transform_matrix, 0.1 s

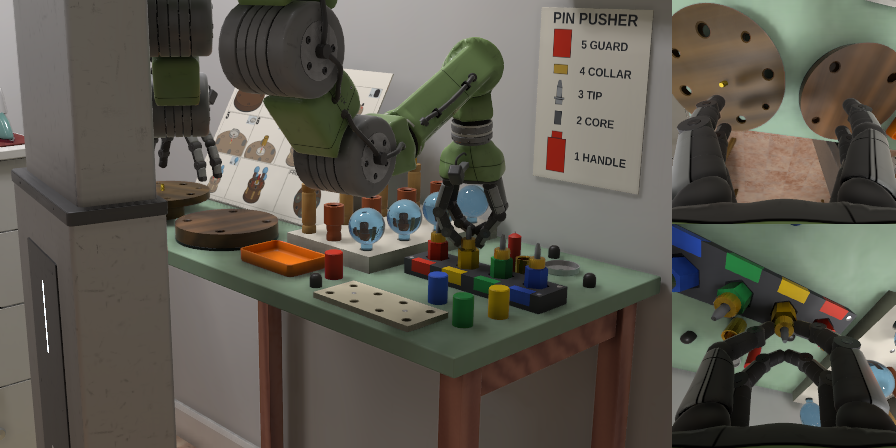R 455 -32 72, 12 9 -99, -60 80 0, 17, tips 18 -16 146, 18 17 146, -18 5 143, -18 -5 143. L 196 494 109, 0 0 -100, 34 -94 0, 126, tips 18 74 147, 18 -74 147, -18 -74 147, -18 74 147. Base. Camera -422 -1125 448, 49 84 -25, 86 -50 0
right matrix: -0.789 -0.602 0.121 0.455 -0.595 0.798 0.089 -0.032 -0.150 -0.002 -0.989 0.072; gripper: 0.017; thumb: 0.018 -0.016 0.146; index: 0.018 0.017 0.146; middle: -0.018 0.005 0.143; ring: -0.018 -0.005 0.143
left matrix: 0.940 0.342 -0.001 0.196 0.342 -0.940 0.001 0.494 -0.001 -0.001 -1.000 0.109; gripper: 0.126; thumb: 0.018 0.074 0.147; index: 0.018 -0.074 0.147; middle: -0.018 -0.074 0.147; ring: -0.018 0.074 0.147
base: 0.000 0.000 0.000

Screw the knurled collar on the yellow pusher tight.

right matrix: -0.975 -0.170 0.146 0.458 -0.167 0.986 0.028 -0.039 -0.148 0.003 -0.989 0.072; gripper: 0.002; thumb: 0.018 0.001 0.139; index: 0.018 -0.007 0.136; middle: -0.018 -0.007 0.136; ring: -0.018 0.007 0.136
left matrix: 0.940 0.342 0.000 0.196 0.342 -0.940 0.002 0.494 0.000 -0.002 -1.000 0.109
